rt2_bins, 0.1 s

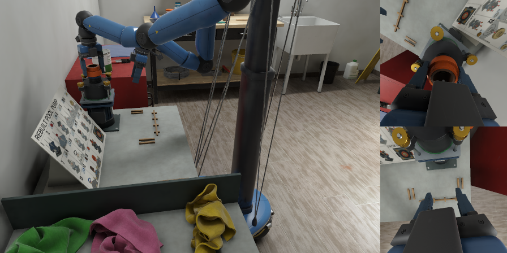R 414 -182 233, 32 3 -95, 10 -99 1, 58. L 598 -165 280, 0 0 -100, 90 44 0, 69. Base. Camera 364 1144 724, -14 -85 -50, -99 16 1

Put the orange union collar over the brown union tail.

0 128 128 128 128 128 128 97 128 128 126 128 128 128 80 128 128 128
